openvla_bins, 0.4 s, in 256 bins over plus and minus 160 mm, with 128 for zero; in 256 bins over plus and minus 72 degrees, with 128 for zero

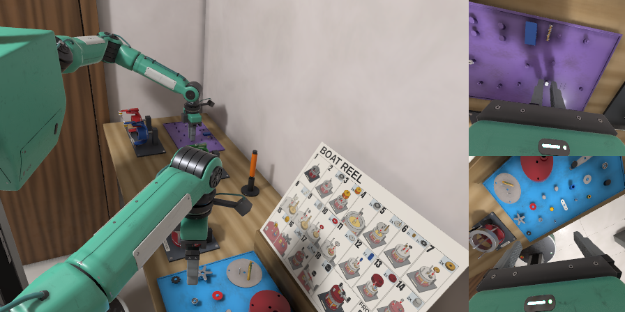R -83 203 706, -8 86 50, 6 51 -86, 110. L -188 -85 1517, -8 86 51, 41 49 -77, 15. Base. Camera 1536, 8 -86 -50

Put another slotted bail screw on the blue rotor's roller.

128 128 128 128 128 128 255 128 130 129 128 128 128 34 128 128 128
